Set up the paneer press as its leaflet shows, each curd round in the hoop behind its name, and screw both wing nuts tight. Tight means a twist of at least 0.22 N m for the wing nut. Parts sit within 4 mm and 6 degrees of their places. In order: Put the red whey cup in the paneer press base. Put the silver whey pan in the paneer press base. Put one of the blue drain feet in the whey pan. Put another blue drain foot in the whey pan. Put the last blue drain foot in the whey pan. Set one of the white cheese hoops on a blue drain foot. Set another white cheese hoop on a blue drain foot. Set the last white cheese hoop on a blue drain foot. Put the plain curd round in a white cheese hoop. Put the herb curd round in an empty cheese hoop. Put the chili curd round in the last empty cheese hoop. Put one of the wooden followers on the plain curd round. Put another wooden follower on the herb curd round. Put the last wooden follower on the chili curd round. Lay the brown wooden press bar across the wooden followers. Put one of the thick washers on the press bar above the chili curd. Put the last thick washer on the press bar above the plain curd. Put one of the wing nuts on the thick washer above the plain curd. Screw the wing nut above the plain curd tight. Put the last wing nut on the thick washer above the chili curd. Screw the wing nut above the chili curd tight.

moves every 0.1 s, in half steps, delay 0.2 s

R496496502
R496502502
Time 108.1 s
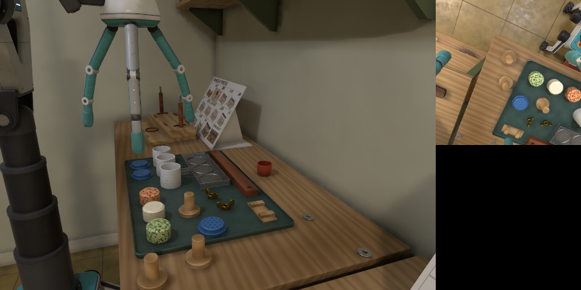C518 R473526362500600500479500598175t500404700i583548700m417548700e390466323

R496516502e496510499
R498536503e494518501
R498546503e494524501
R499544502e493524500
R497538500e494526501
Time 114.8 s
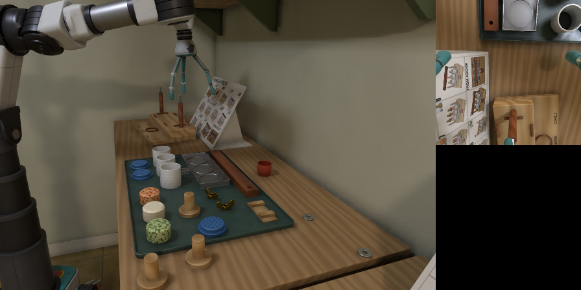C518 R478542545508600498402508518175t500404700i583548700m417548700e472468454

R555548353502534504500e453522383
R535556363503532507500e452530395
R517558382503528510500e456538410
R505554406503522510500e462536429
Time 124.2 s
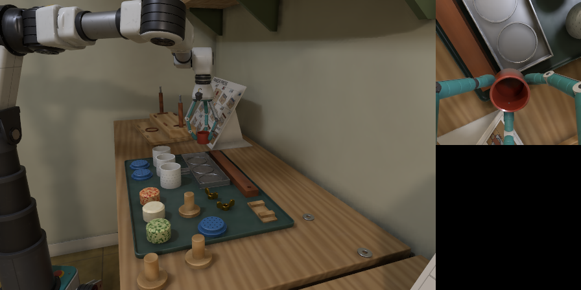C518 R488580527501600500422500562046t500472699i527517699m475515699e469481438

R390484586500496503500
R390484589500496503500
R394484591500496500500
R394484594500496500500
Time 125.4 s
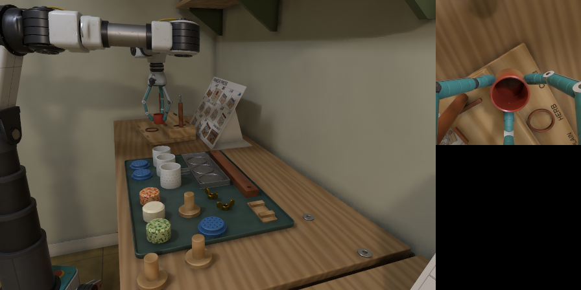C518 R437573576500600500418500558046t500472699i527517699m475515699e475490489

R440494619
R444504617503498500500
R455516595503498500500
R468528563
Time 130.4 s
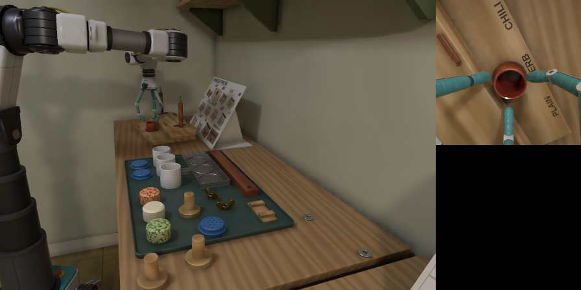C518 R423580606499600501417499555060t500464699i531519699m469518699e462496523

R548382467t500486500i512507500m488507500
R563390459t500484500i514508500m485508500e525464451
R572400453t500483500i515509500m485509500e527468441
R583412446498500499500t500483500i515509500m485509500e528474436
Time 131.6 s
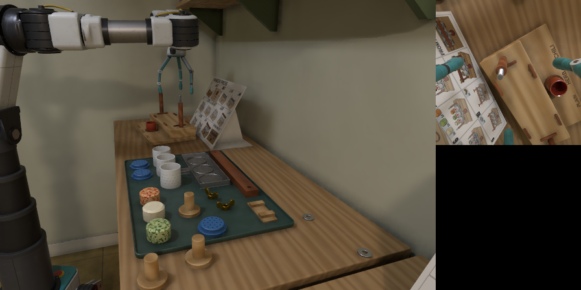C518 R460546584499600500417499555142t500422699i567539700m433539700e474485494

R516614487
R506594492
R501566496
R498536496
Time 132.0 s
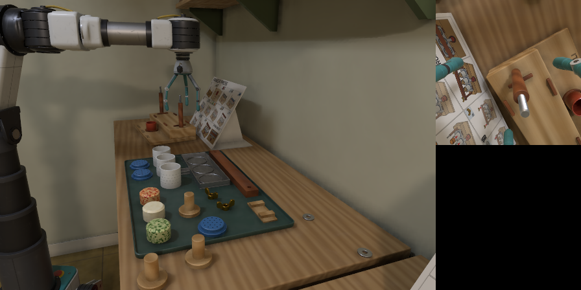C518 R466565580500600500417500555143t500422699i567539700m433539700e475488489

hold
hold
hold
hold
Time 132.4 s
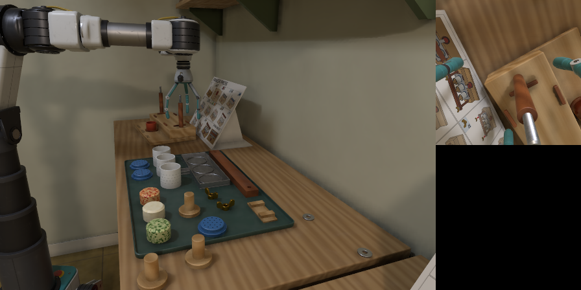C518 R466571580500600500417500555143t500422699i567539700m433539700e475489488

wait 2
B503503494
B508508483
B513514470
B518519458
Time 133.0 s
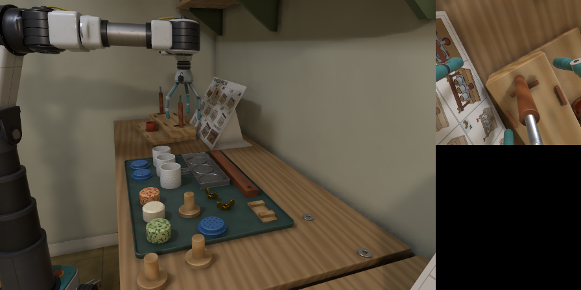C518 R467571579500600500417500556143t500422699i567539700m433539700e475489488

B523523447
B528526439
B531529432
B533531426
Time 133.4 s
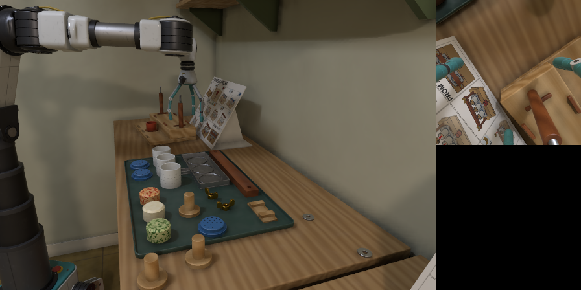C518 R472571568500600500426500567143t500422699i567539700m433539700e469489478

B534532423
B535532423
B535532424
B533531427
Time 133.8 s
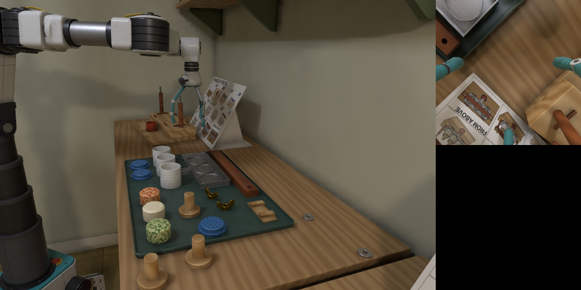C518 R478571550500600500442500582143t500422699i567539700m433539700e455489463

B530529433
B526525441
B522521450
B517517460
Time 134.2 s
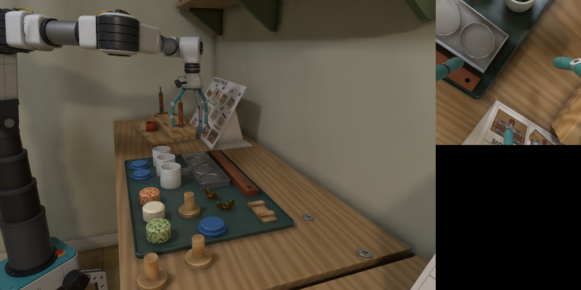C518 R479571532500600500461500592143t500422699i567539700m433539700e438489451

B512512472
B507507486
hold
hold
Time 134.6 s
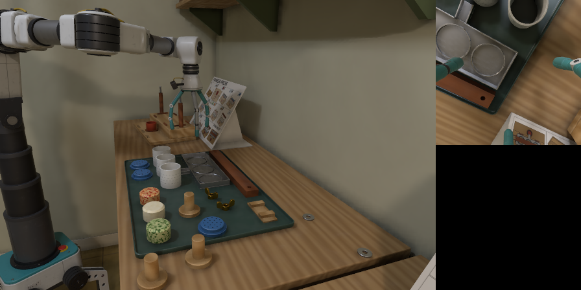C518 R479571522500600500471500596143t500422699i567539700m433539700e428489446

hold
hold
hold
R497498498500494500500
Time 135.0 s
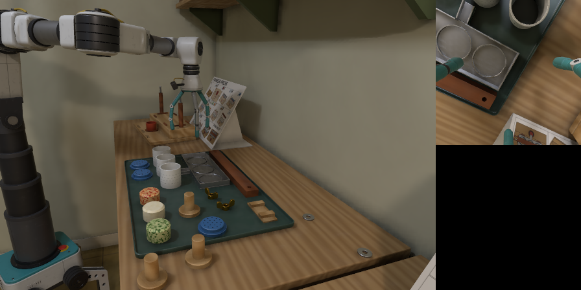C518 R479571522500600500471500596143t500422699i567539700m433539700e427489446

R497500490500488500500
R498502482500476500500
R501504474500466500500
R502506470500458500500
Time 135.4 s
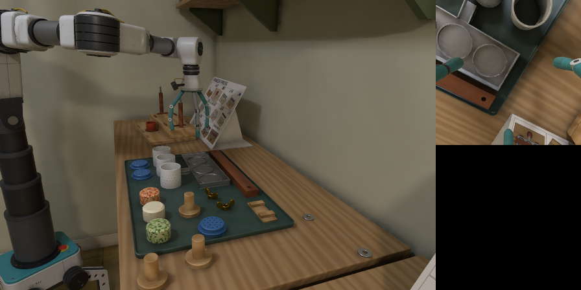C518 R479572521500600500467500594143t500422699i567539700m433539700e427489446

R504508466500454500500
R503510465500452500500
R503510465500452500500
R503510465501452498500
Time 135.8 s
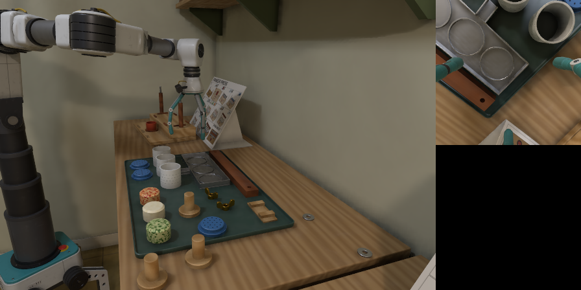C518 R480573516500600500445500584143t500422699i567539700m433539700e426489443

R504508466500452497500
R504508466498452499500
R503508465498452499500
R503508465500452500500
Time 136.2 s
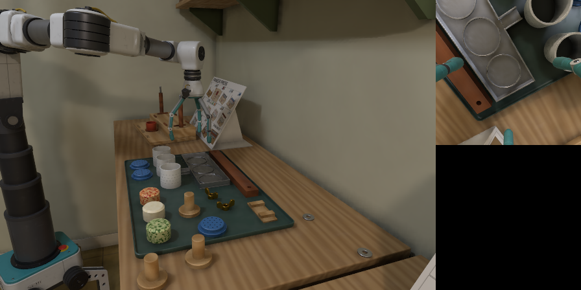C518 R481575510500600500424500565143t500422699i567539700m433539700e423489440

R503508465500452500500
R504508466500452500500
R504510466500452500500
R503510465500454500500
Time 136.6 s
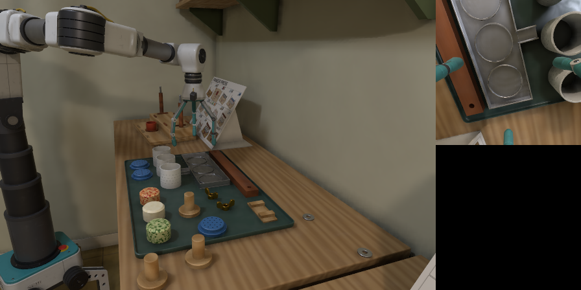C518 R483577505500600500409500541143t500422699i567539700m433539700e422488437

R503510465500454500500
R503512465500452500500
R504514466500452500500
R504516466500452500500
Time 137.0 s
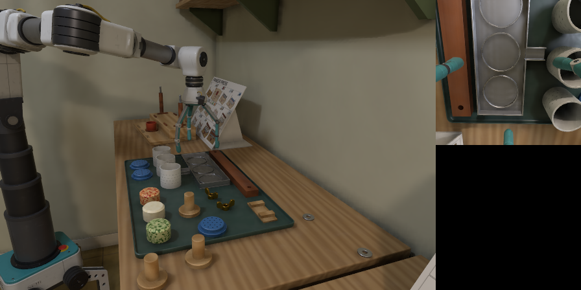C518 R484579499500600500401500514143t500422699i567539700m433539700e420488435

R504518466501452498500
R503524468500454497500
R502530470498458499500
R502534477500468500500
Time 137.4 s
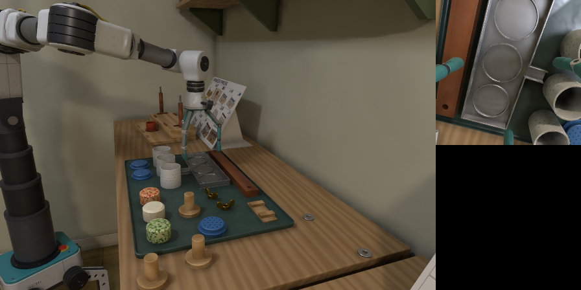C518 R485583493500600500401500486143t500422699i567539700m433539700e418487433

R500534486500480500500
R497524493
hold
hold
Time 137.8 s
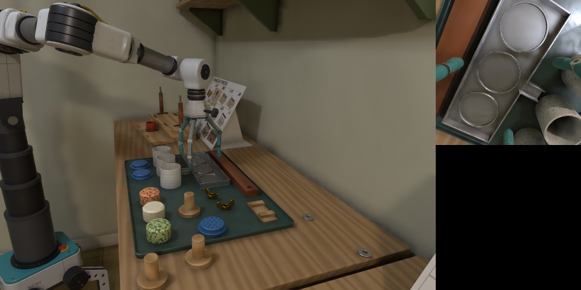C518 R486589489500600500405500469143t500422699i567539700m433539700e418487433

hold
R497502500
R496508502
R496518502
R496526502
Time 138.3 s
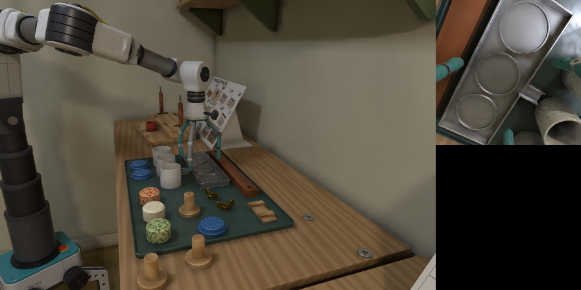C518 R486590489500600500405500468143t500422699i567539700m433539700e418488433

R497530500
R496528499
R496520499
R497512500
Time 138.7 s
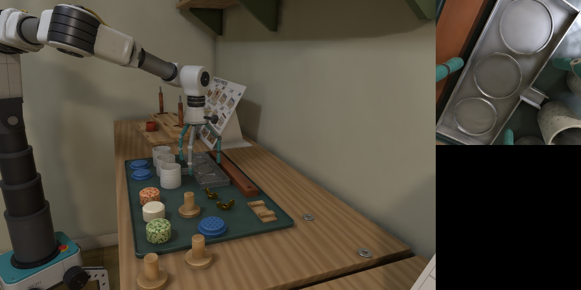C518 R486594489500600500405500468143t500422699i567539700m433539700e419488434

R497508500
hold
hold
hold
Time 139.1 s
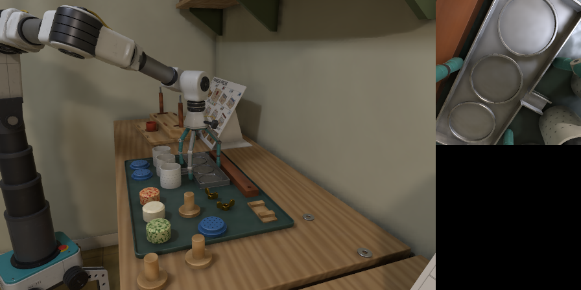C518 R486598489500600500405500468143t500423699i567539700m433539700e420489435

R497498500t500503500i498499500m502499500
Rt500505500i496498500m504497500
Rt500505500
Rt500499500i496498500m504497500
Rt500498500i496498500m504498500
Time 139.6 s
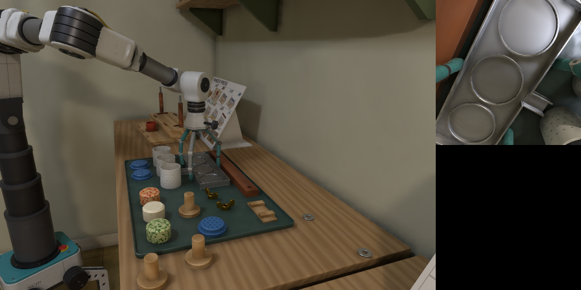C518 R486598489500600500405500468137t500425699i565537700m435537699e420489435

Ri496498500m505497500
Ri496498500m505497500
Ri496497500m505497500
Ri496497500m505497500
Ri501500500m505497500
Rm505496500
Rm505496500
hold
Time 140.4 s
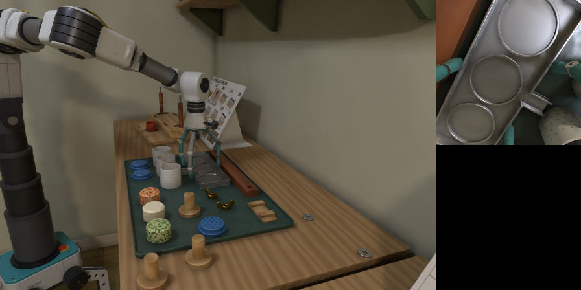C518 R486598489500600500405500468128t500423699i559535700m444534699e420489435

Rt500505501i495497501m504496501
Rt500511502i489493501m509493501
Rt500512502i488493501m510492501
Rt500512501i492493500m510491500
Rt500510501i496493500m507490500
Ri498493500
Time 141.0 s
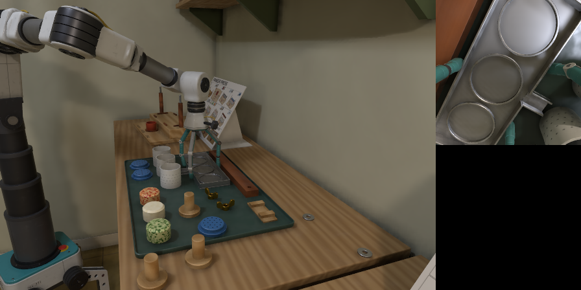C518 R486598489500600500405500468120t500424700i553534700m449533700e420489435

Rm505490500
hold
Ri499492500m504489500
hold
R497488500
R497472500
R496442502t500511501i500493500m503489500
R494406505
R490378515
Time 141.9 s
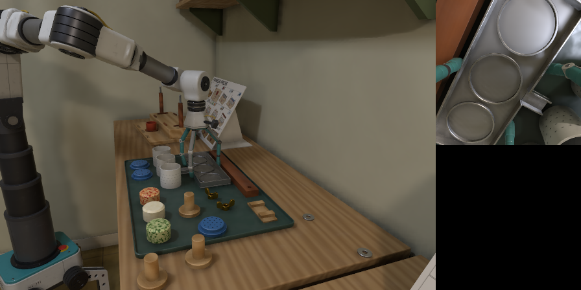C518 R486596489500600500405500468119t500423699i553532700m450532700e419489434

R486364527501498498500
R480364542
R477370557
R471380572500498500500
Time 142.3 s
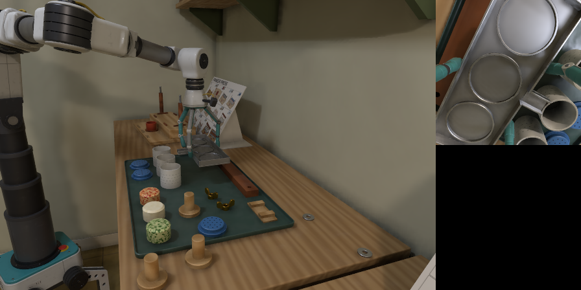C518 R485577492501600500405501468120t500423699i554532700m449531700e417486431

R465392588499496502500
R460406602
R456422611500496500500
R454436617500496500500
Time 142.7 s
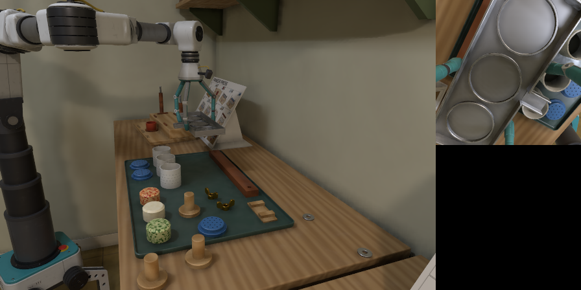C518 R480558505501600500406501466120t500423699i554531700m449531700e419486433

R451446622500496500500
R450452626500496500500
R450456626500496500500
R450458626
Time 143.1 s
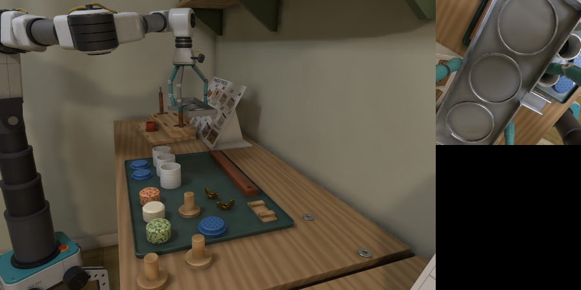C518 R473548524500600500407500464120t500423699i554531700m449531700e426487443

R450458626500496500500
R450456626
R449456628503496500500
R450456626503496500500
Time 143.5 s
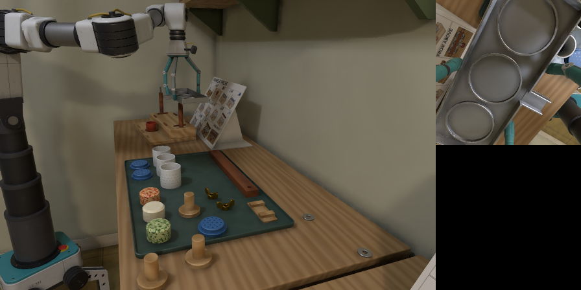C518 R465542546500600500407500462120t500423699i554531700m449531700e434489459

R450458626
R450458626500496500500
R450458626500496500500
R449458628501494498500
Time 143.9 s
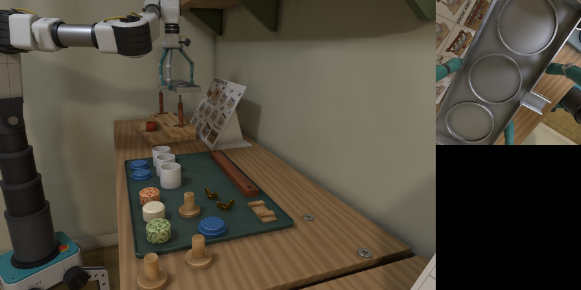C518 R457535567500600500408500461120t500423699i554531700m449531700e440490479

R447464627
R449478628501496498500
R450502626501496498500
R453532619
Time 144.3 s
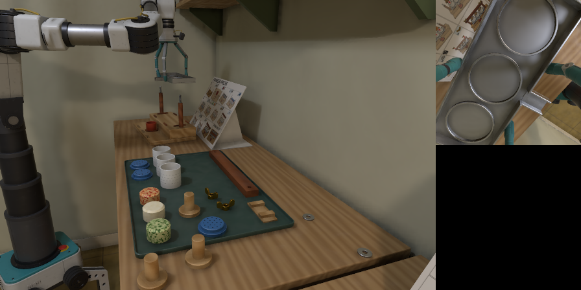C518 R449529589500600500409500458120t500423699i554531700m449531700e441488500

R457564602501496498500e487458567
R465592581e489470546
R477608557e492496531
R485626536e495544521
